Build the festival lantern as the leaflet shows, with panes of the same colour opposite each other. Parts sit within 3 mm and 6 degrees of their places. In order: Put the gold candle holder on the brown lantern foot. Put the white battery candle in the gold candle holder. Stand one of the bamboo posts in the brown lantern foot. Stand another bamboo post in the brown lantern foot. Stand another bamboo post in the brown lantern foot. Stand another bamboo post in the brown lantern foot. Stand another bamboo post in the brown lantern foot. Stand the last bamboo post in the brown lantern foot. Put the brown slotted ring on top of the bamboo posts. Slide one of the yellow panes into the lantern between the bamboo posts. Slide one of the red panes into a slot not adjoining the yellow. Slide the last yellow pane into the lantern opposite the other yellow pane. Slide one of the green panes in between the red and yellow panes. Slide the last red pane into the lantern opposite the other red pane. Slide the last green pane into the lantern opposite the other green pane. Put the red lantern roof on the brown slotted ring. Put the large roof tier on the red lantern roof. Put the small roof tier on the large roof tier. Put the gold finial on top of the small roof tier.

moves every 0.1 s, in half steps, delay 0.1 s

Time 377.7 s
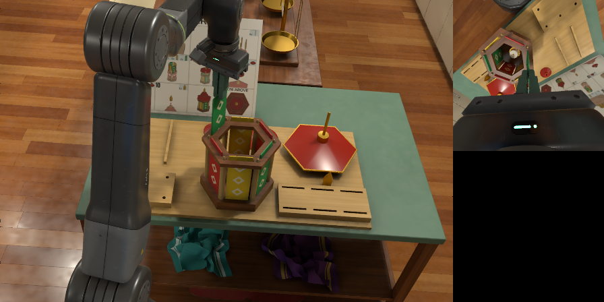C545 R501689484500600500416500554003e465600405

R500572497
R499564499
R499554499
R500542497
R500530497
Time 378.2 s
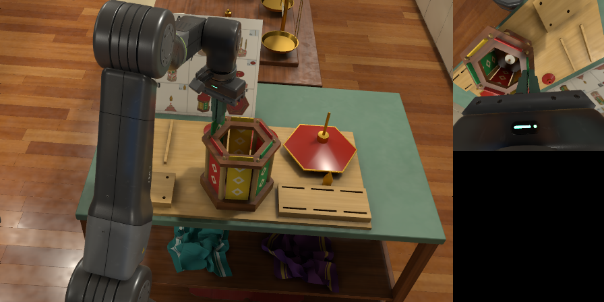C545 R501708484500600499416500554003e467604411

R500520497
R499512499
R499506499
hold
hold
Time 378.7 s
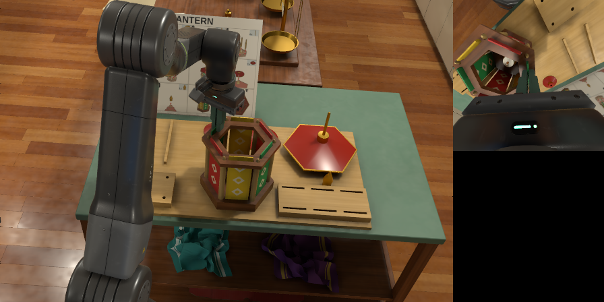C545 R501713484500600500416500554003e467605414

R500500497500500500517
hold
hold
hold
hold
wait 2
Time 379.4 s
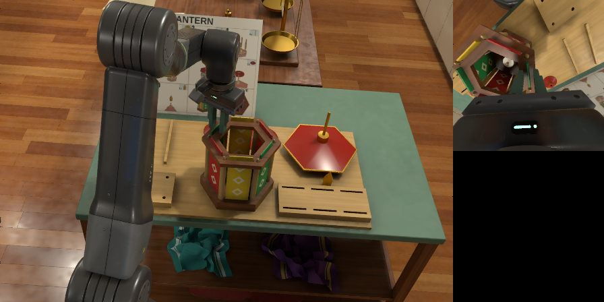C545 R501713484500600500416500554020e467605414

hold
R500488500
R501476499500502500500
R506462500501510499500
R514452501501516499512
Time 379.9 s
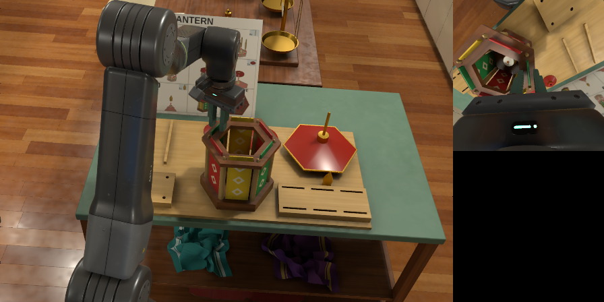C545 R501711484500600500416500555020e467604413

R529452506501522499500
R543458512501528499500
R561474518500532497500
R572488521500534497500
R586500525502534496500
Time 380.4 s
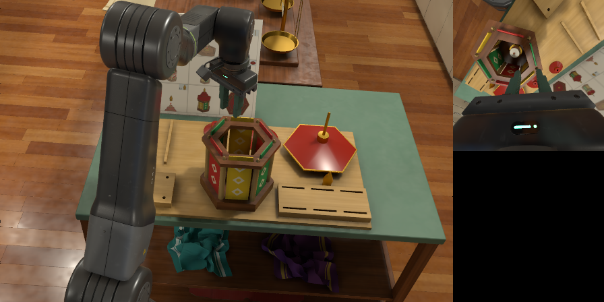C545 R510700487502600501430501572032e470604412

R593506527502534496500
R598512528503536497500
R599514530503536497500
R600514529502534496500
R599514527502534496500
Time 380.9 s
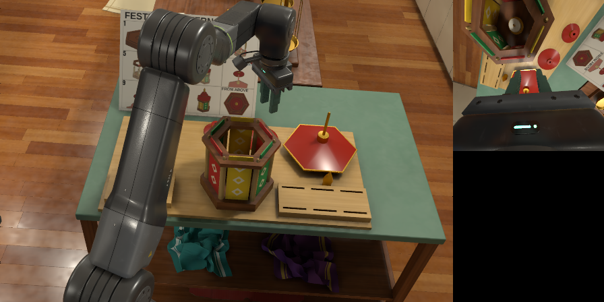C545 R535702495504600501457501590032e482614423

R598514528502534496500
R598514528502534496500
R592516528502534496500
R586516525503534497500
R572520521503528497500
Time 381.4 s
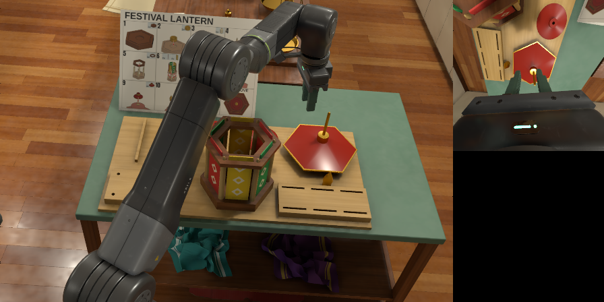C545 R561707503507600500488501599032e498631434

R560524516503522497500
R542526511500512497500
R525526507500506497500
R511520503
R503510500
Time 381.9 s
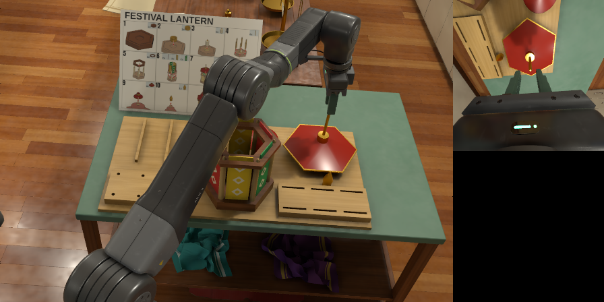C545 R576713508509600499505500600032e507647441

R499502499
R499500499
R499500499
hold
hold
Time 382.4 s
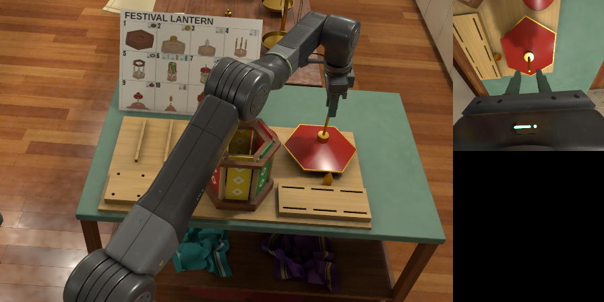C545 R577715508509600499505500600032e507648441

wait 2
R499512499
R497530500
R497546500
R497552500
R499548499
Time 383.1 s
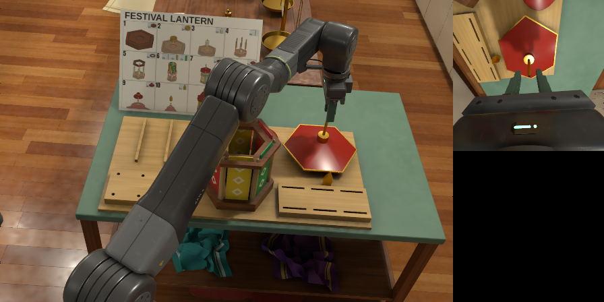C545 R576721508509600499505500600032e508649442

R497540500500500500468
R499522499
R499510499
R499502499
hold
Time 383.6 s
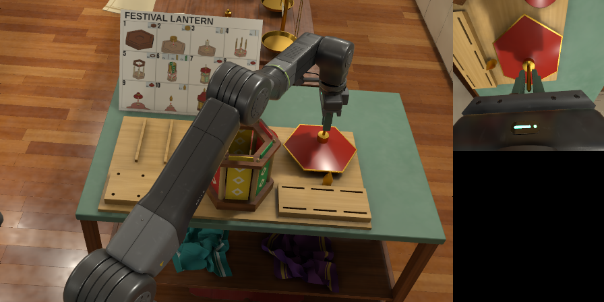C545 R576730508509600499505500600008e508652443

hold
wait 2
R499490499
R499476499
R499448499
R499426499
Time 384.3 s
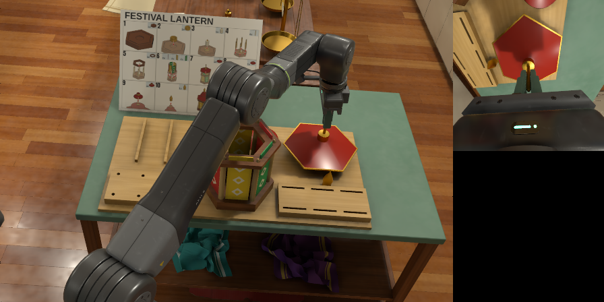C545 R576727508509600499505501600008e508652443

R499404499
R496396498
R489392494
R479396489
R463402479
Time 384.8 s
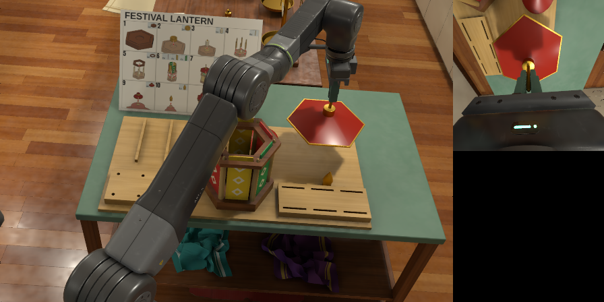C545 R575702508509600499505500600008e507647441

R447416470
R430430460
R419446454
R411456451
R409462449
